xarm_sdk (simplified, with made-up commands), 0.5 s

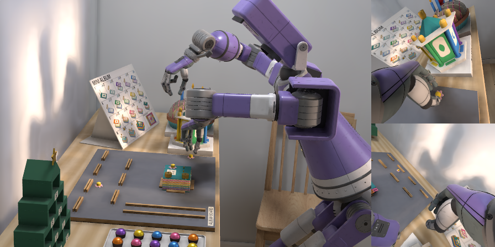R 491 -259 258, 0 1 -100, 95 31 0, 22, tips 15 28 124, 23 65 126, 6 65 125, -10 40 66. L 410 -210 51, 1 1 -100, -63 77 0, 22, tips 15 -28 124, 23 -66 125, 6 -66 125, -10 -40 66. Base. Camera 365 1854 763, 4 -96 -28, -100 -5 6
right.set_servo_cartesian([490.8, -258.7, 258.1, 179.9, -0.3, 108.0])
right.set_gripper_position(198)
right.move_thumb(15.1, 28.0, 124.0)
right.move_index(23.4, 65.4, 125.5)
right.move_middle(5.9, 65.4, 124.9)
right.move_ring(-9.8, 40.0, 65.7)
left.set_servo_cartesian([410.4, -209.7, 51.5, 179.9, 0.5, -140.7])
left.set_gripper_position(199)
left.move_thumb(15.2, -28.3, 124.1)
left.move_index(23.5, -65.7, 125.3)
left.move_middle(6.0, -65.7, 125.3)
left.move_ring(-9.8, -40.4, 65.8)
base.move(0.0, 0.0, 0.0)

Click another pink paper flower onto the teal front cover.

right.set_servo_cartesian([491.0, -258.5, 258.0, 179.9, -0.3, 108.0])
right.move_thumb(15.2, 27.9, 124.0)
right.move_index(23.5, 65.3, 125.6)
right.move_middle(5.9, 64.9, 125.1)
right.move_ring(-9.8, 40.5, 65.1)
left.set_servo_cartesian([413.7, -208.8, 32.5, 179.7, 0.0, -140.2])
left.set_gripper_position(200)
left.move_thumb(15.3, -28.0, 124.1)
left.move_index(23.5, -65.5, 125.5)
left.move_middle(5.9, -66.0, 124.7)
left.move_ring(-9.8, -40.2, 65.4)
base.move(-0.1, 0.0, 0.0)
